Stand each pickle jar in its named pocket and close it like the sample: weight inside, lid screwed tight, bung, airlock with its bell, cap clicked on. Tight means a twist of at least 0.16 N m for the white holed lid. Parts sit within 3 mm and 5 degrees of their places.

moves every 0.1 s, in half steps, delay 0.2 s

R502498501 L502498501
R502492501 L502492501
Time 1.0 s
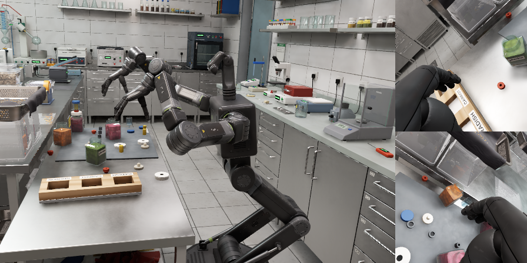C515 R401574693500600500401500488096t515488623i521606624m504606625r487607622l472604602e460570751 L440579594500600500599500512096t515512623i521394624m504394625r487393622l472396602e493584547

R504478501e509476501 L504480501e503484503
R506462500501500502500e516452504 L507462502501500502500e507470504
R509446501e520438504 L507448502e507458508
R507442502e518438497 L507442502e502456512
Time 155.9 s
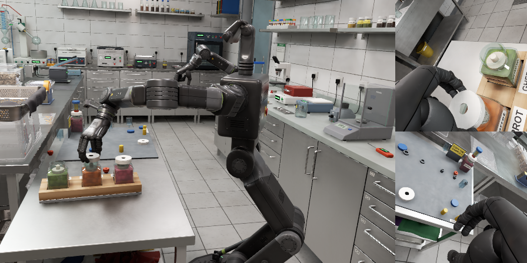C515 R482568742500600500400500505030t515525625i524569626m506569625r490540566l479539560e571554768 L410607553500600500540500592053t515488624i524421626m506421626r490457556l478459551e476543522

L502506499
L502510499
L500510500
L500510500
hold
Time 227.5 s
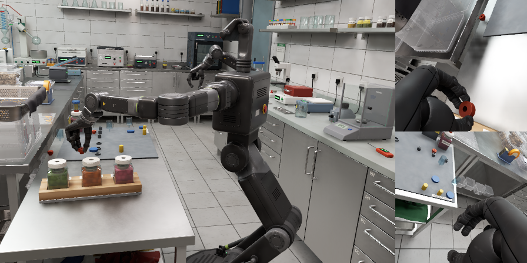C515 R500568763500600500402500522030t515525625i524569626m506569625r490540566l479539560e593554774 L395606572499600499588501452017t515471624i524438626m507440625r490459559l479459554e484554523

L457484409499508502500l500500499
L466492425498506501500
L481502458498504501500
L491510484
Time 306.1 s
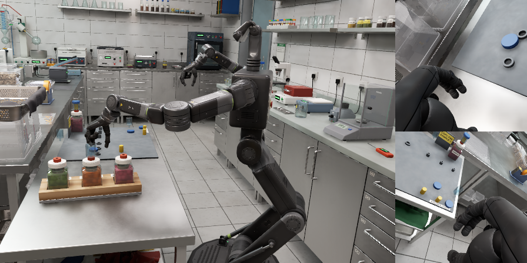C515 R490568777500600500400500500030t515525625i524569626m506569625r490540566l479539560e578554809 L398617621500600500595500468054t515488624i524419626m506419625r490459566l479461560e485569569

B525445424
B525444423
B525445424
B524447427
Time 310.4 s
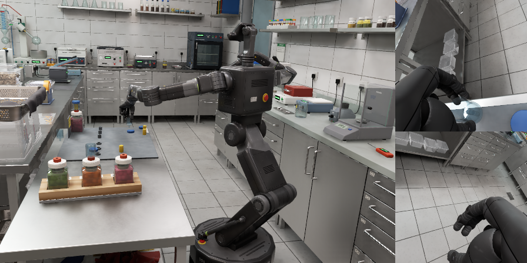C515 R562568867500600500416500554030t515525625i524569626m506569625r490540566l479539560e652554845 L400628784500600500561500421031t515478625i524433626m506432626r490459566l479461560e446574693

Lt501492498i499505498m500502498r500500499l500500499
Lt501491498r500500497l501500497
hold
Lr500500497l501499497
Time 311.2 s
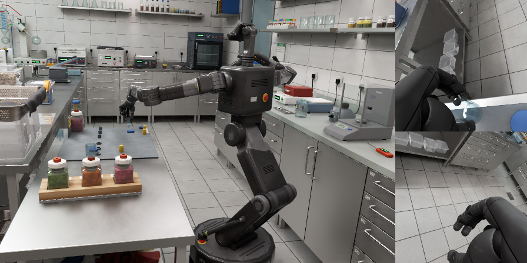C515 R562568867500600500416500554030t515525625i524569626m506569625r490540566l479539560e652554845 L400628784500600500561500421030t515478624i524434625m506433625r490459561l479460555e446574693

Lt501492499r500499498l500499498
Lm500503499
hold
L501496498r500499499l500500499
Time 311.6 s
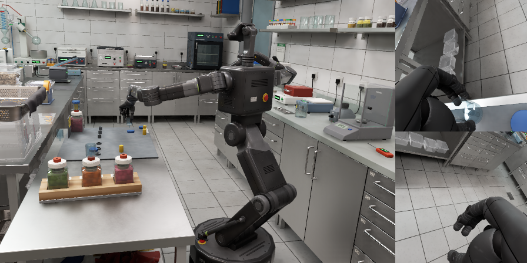C515 R562568867500600500416500554030t515525625i524569626m506569625r490540566l479539560e652554845 L400628784500600500561500421030t515478624i524433626m506433626r490459559l479459553e446574693

L501492498
L500486500
L500478500
L502470499
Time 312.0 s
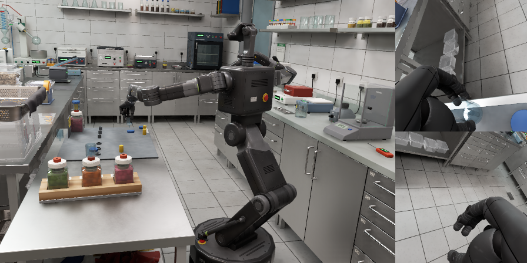C515 R562568867500600500416500554030t515525625i524569626m506569625r490540566l479539560e652554845 L400628784500600500561500421030t515478624i524433626m506433625r490458558l478459552e446573693

L501464498
L501468498
hold
L500492500
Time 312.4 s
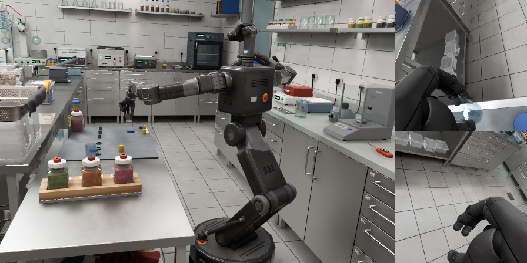C515 R562568867500600500416500554030t515525625i524569626m506569625r490540566l479539560e652554845 L400622784500600500561500421030t515478624i524433626m506433625r490458558l478459552e446572693

hold
hold
L498456499
L493412498
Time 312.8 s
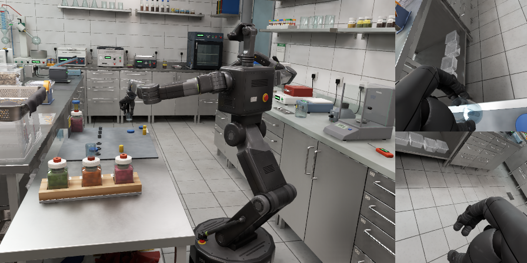C515 R562568867500600500416500554030t515525625i524569626m506569625r490540566l479539560e652554845 L400621784500600500561500421030t515478624i524433626m506433625r490458558l478459552e445571693

L491382499499500498500t500491499e492450507
L493384496498500499500e491448513
L491384497496500499500r499500499e494454521
L491390499498500499500t501491498e495460525
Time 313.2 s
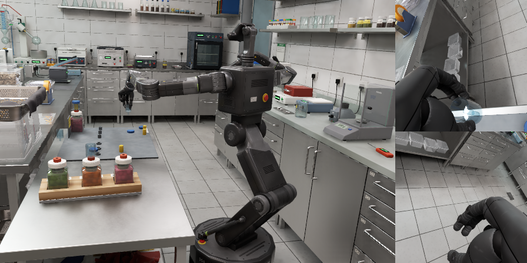C515 R562568866500600500416500554030t515525625i524569626m506569625r490540566l479539560e652554845 L398605784501600499561499421029t515478625i524433626m506433625r490458558l478459552e444566694

L496428499
hold
hold
hold
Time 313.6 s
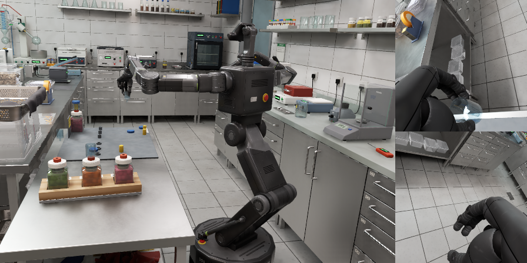C515 R562568867500600500416500554030t515525625i524569626m506569625r490540566l479539560e652554845 L397587784501600498561497421029t515477624i524433626m506433625r489458557l478459552e443558697

L501498498
hold
B499501502
B497505509
B493510520
L498498492500500500500 B490515531
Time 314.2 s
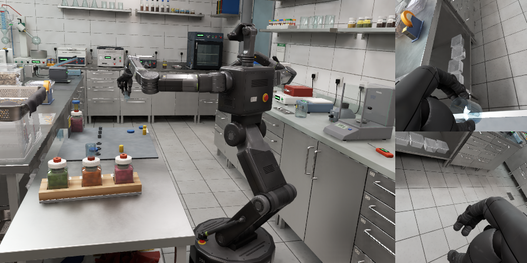C515 R561568866500600500415500553030t515525625i524569626m506569625r490540566l479539560e652554845 L397587783501600498562497421029t515477624i524433626m506433625r489458557l478459552e444558697

B486520541
B483525550
B479529558
B477532564
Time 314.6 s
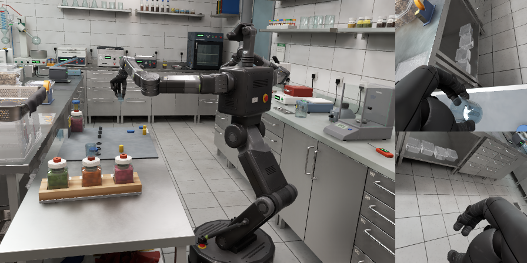C515 R546568857500600500410500545030t515525625i524569626m506569625r490540566l479539560e641554845 L391587757502600497569497428029t515477624i524433626m506433625r489458557l478459552e446558679

B474535572
B473536575
B472537578
B471538580
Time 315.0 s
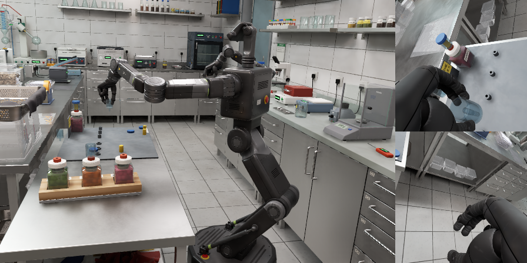C515 R520568832500600500403500526030t515525625i524569626m506569625r490540566l479539560e617554840 L388587703502600498582497443029t515477624i524433626m506433625r489458557l478459552e456558640

B471538581
B471538580
B473537576
B474535572
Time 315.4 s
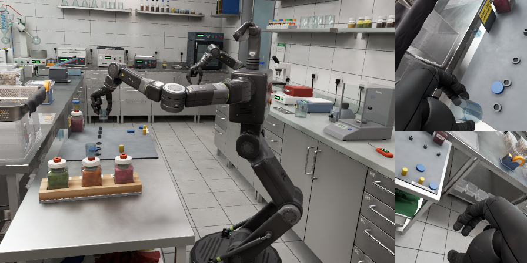C515 R496568797500600500400500502030t515525625i524569626m506569625r490540566l479539560e588554828 L398587640503600499593497464029t515477624i524433626m506433625r489458557l478459552e480558596

B476532566
B478530561
B482526552
B485522544
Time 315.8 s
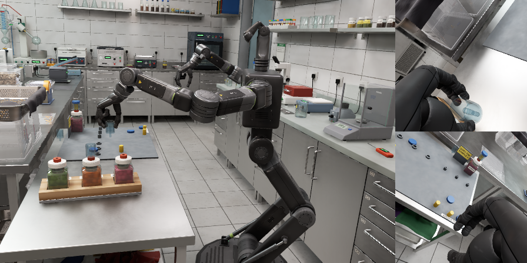C515 R483568766500600500401500483030t515525625i524569626m506569625r490540566l479539560e565554811 L417587594503600499598497483029t515477624i524433626m506433625r489458557l478459552e510558561

B489516534
B492511524
B495507513
hold
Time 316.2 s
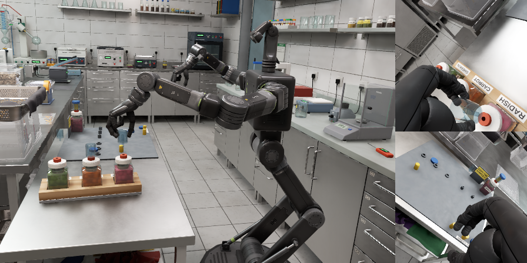C515 R478568741500600500405500469030t515525625i524569626m506569625r490540566l479539560e553554799 L437587561503600500600497497029t515477624i524433626m506433625r489458557l478459552e532558544

hold
hold
hold
hold
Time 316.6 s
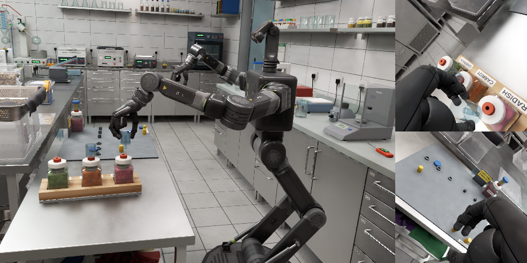C515 R478568739500600500405500468030t515525625i524569626m506569625r490540566l479539560e551554796 L439587559503600500600497498029t515477624i524433626m506433625r489458557l478459552e536558541

hold
L493506511500502500500
L484514522499504498500
L486518521
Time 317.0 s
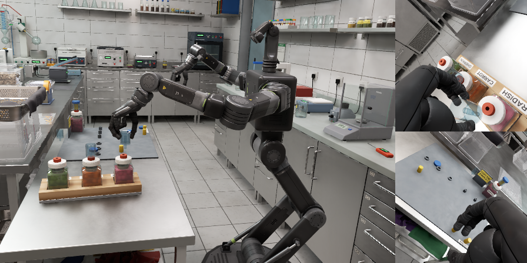C515 R478568739500600500405500468030t515525625i524569626m506569625r490540566l479539560e551554796 L439587558503600500600497498029t515477624i524433626m506433625r489458557l478459552e536558541

L495512510
L501506502
Lt502492498m500504498
hold
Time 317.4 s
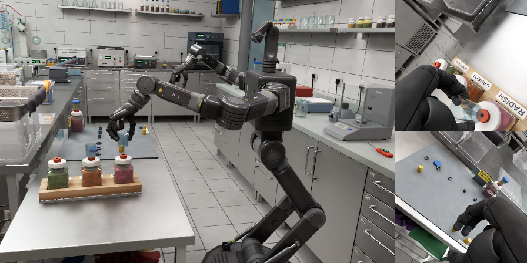C515 R477568739500600500405500468030t515525625i524569626m506569625r490540566l479539560e551554796 L436591562504600499600496497029t515477624i524433626m506433625r489458557l478459552e533559543

hold
L502498499
L502502499501500502500
L504508499
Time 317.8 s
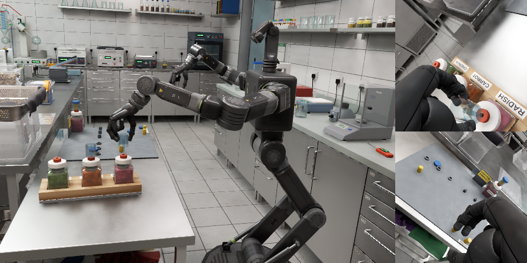C515 R478568739500600500405500468030t515525625i524569626m506569625r490540566l479539560e551554796 L437591562504600499600496497029t516478624i524433626m506434625r489458557l478459552e533559543

L504510499502500501500
L502510499
L502510499
L502510499
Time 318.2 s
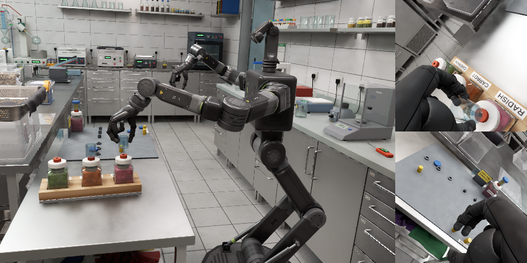C515 R478568739500600500405500468030t515525625i524569626m506569625r490540566l479539560e551554796 L437592562503600500600497497029t516478624i524433626m506434625r489458557l478459552e534560543

L502514501
L502518501
L502524499t500491499
L501526498t499490499i499506499r500499499l500499499
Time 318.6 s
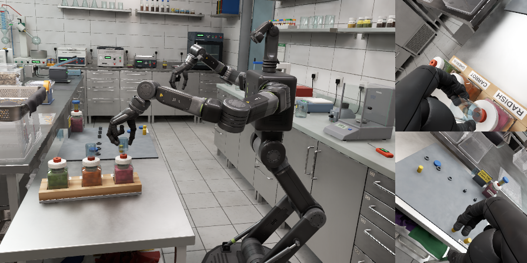C515 R478568739500600500405500468030t515525625i524569626m506569625r490540566l479539560e551554796 L437595562503600500600497496029t516478624i524433626m506434624r489458557l478459552e534561542

L501520498
hold
hold
hold
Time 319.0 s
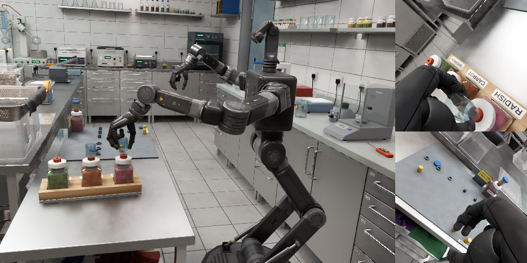C515 R478568739500600500405500468030t515525625i524569626m506569625r490540566l479539560e551554796 L436598562503600500600497496029t515477625i524434626m506434624r490457556l478458551e534563542

hold
hold
hold
hold
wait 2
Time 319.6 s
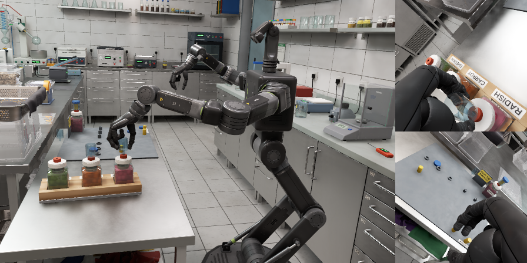C515 R478568739500600500405500468030t515525625i524569626m506569625r490540566l479539560e551554796 L437599562503600500600497496028t515477624i524434626m506434624r490457556l478458551e534563542

hold
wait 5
Lt502492498m500502500
hold
hold
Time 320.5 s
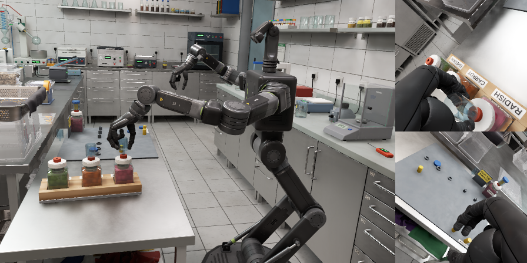C515 R478568739500600500405500468030t515525625i524569626m506569625r490540566l479539560e551554796 L437599562503600500600497496027t515476624i524434626m506435624r490457556l478458551e534563542

L503496497
L504490499
L502488499
hold
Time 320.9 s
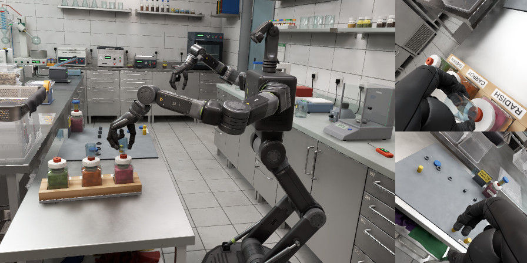C515 R478568739500600500405500468030t515525625i524569626m506569625r490540566l479539560e551554796 L437598562503600500600497496028t515477624i524434626m506434625r490457556l478458551e534563542

hold
hold
L504496499507500508500
L506494498512500517500
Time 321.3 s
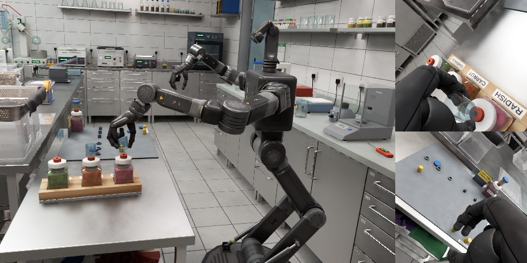C515 R478568739500600500405500468030t515525625i524569626m506569625r490540566l479539560e551554796 L437597562503600500600497497029t516477624i524434626m506434625r490457556l478458551e534562542

L507496496510500514500
hold
L502498499502500501500
hold
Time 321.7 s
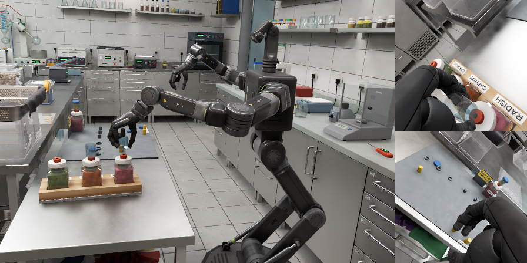C515 R478568739500600500405500468030t515525625i524569626m506569625r490540566l479539560e551554796 L437597562496600506600504497029t516477624i524434626m506434625r490457556l478458551e538564540

hold
L502500499
L500504500
L500506500
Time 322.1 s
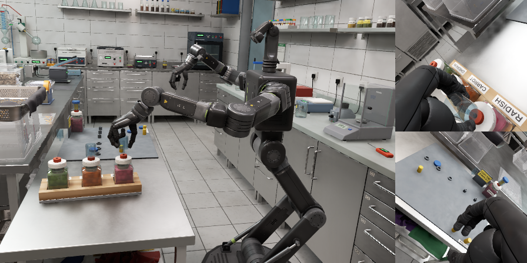C515 R478568739500600500405500468030t515525625i524569626m506569625r490540566l479539560e551554796 L437597562495600507600505497029t516477624i524434626m506434625r490457556l478458551e538564540

L500508500
L502508499
L502506499
L502504499
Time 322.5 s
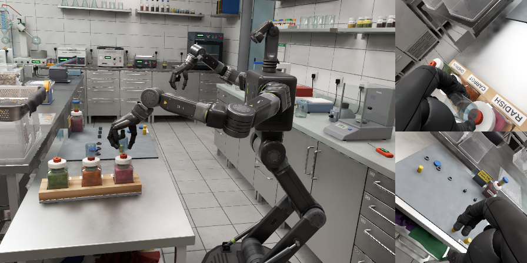C515 R478568739500600500405500468030t515525625i524569626m506569625r490540566l479539560e551554796 L437598562495600507600505497029t516477624i524434626m506434625r490457556l478458551e538564540

L502500499
hold
hold
L502498501t500491498
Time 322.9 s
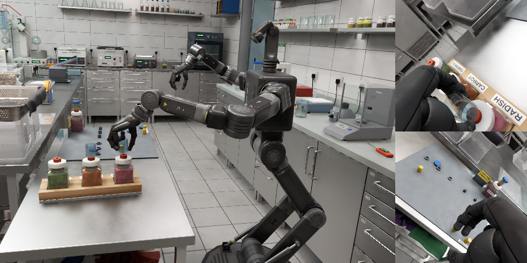C515 R478568739500600500405500468030t515525625i524569626m506569625r490540566l479539560e551554796 L437600562495600507600505497029t516477624i524434626m506434625r490457556l478458551e538565540

L502502501
L502512499
L502520499
L502516499t500493499i499505499m500501500
L502508499r500500501l501501501
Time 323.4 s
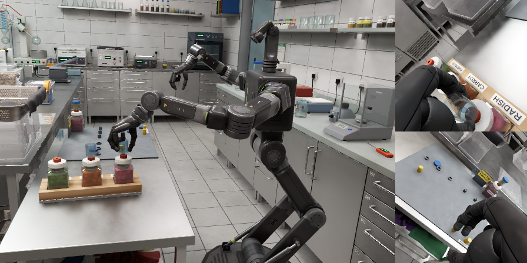C515 R478568739500600500405500468030t515525625i524569626m506569625r490540566l479539560e551554796 L437601562495600507600505497029t515477624i524434626m506434625r490457556l478458551e539565540

Lr500501501
Lm500502499r500501501l501501501
hold
hold
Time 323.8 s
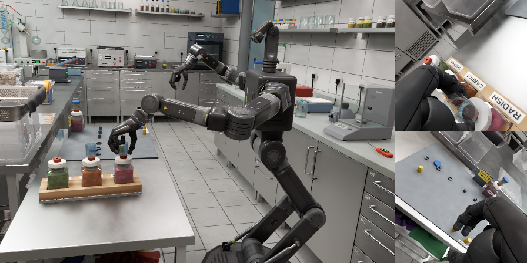C515 R478568739500600500405500468030t515525625i524569626m506569625r490540566l479539560e551554796 L437603562495600507600505497029t514477624i524434626m506433625r490458557l478459552e539566540

hold
hold
hold
L504500499
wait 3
Lt501496499i500503499m500501500
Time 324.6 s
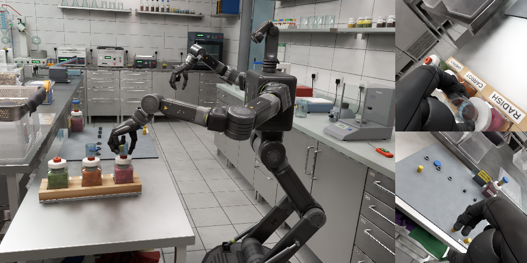C515 R478568739500600500405500468030t515525625i524569626m506569625r490540566l479539560e551554796 L437603562495600507600505497029t515477624i524433626m506433625r490458558l479459552e539566540

Lt500501500i500501500m500501500
Li500499500m500499500
Lt500502500i499498500m500498500
Lt500502500i499498500m500497500
Lt500503500i500497500m500497500
Lt500508500i500489499m500491500r500501502l500501502
Lt500508500i500488499m500490500r500503503l500501503
L500496500t501504500i500492499r500501506
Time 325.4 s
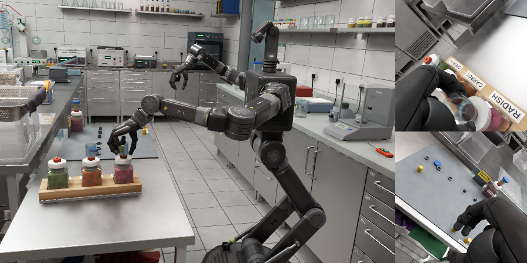C515 R478568739500600500405500468030t515525625i524569626m506569625r490540566l479539560e551554796 L437603562495600507600505497036t514480624i524430626m506430625r490458558l479459552e539566540

Lm501497500
Ll500500502
Lr500500502
L502492499r500500502
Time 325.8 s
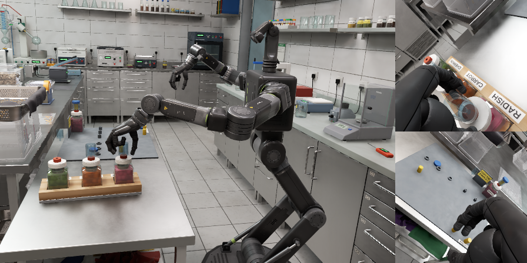C515 R478568739500600500405500468030t515525625i524569626m506569625r490540566l479539560e551554796 L437603562495600507600505497052t515487624i524419625m506420625r490460563l478460555e539566540

L502484499l501500502
L502468499r500500501
L502448501e496476499
L502434501l500500501e494470500
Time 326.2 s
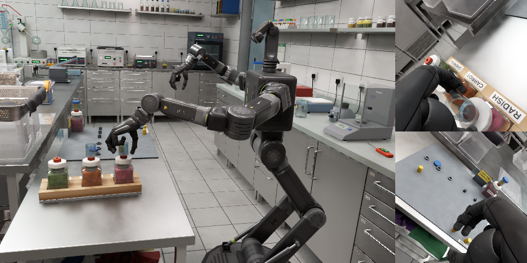C515 R478568739500600500405500468030t515525625i524569626m506569625r490540566l479539560e551554796 L437603562495600507600505497052t515487624i524419625m507420625r490460565l478460557e539566540

L502426499l500500501
L502442499
L502466499
L502490499
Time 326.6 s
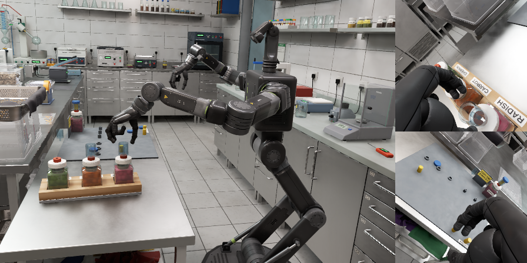C515 R478568739500600500405500468030t515525625i524569626m506569625r490540566l479539560e551554796 L437591562495600507600505497052t515487624i524419625m507420625r490460566l478461559e538561540

hold
hold
L518490478498498501500t500501500m500499500
L538482453496498499500
L557474426494496500500
